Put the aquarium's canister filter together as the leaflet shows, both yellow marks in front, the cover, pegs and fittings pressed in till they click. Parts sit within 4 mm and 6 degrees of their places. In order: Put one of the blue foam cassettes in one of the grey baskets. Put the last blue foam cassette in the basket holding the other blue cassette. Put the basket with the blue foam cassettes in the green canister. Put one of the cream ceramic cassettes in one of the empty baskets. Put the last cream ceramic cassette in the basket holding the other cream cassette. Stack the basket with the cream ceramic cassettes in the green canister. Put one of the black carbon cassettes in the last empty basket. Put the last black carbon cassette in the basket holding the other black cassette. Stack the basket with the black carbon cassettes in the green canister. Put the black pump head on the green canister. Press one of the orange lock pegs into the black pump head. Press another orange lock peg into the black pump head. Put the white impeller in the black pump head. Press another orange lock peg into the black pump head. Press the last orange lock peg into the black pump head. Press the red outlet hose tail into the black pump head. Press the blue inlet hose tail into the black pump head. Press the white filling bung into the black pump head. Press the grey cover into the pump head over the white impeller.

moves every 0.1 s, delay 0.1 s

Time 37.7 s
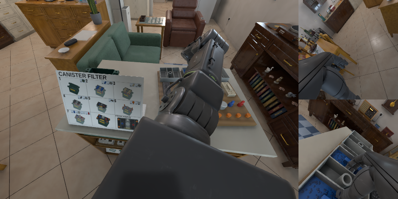C552 R586630420500599510600500502041t512513604i520567605m505567605r492534555l482533549e557548349 L371538231500600500589500455081t513510603i518411604m503410605r489410602l476412586e429497153 E437552

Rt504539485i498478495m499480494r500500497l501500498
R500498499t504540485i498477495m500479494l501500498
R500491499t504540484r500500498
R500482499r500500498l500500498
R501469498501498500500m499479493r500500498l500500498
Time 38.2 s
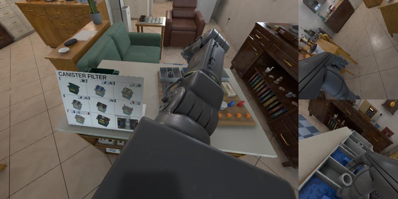C552 R586628420500599510600500502040t512514605i520566605m506566605r492534552l483533546e557546349 L371538230500600500589500455081t513510603i518411604m503410605r489410602l476412586e428497153 E437552

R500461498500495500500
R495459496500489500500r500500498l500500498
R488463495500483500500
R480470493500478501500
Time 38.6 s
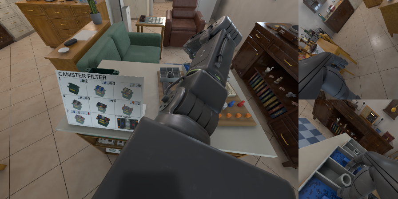C552 R585615419499599510599500512040t512514604i520566605m506566605r492534550l482533544e561535345 L371538230500600500589500455081t513510603i518411604m503410605r489410602l476412586e428497153 E437552

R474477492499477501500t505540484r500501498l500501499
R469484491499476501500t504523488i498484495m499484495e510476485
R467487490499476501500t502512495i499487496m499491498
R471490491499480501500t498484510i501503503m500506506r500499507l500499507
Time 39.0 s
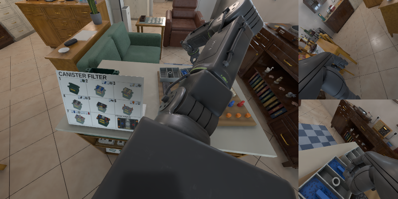C552 R575609417496600509592500539000t515545596i519549603m505543599r492535548l482534543e565525340 L371538231500600500589500455081t513510603i518411604m503410605r489410602l476412586e429497153 E437552

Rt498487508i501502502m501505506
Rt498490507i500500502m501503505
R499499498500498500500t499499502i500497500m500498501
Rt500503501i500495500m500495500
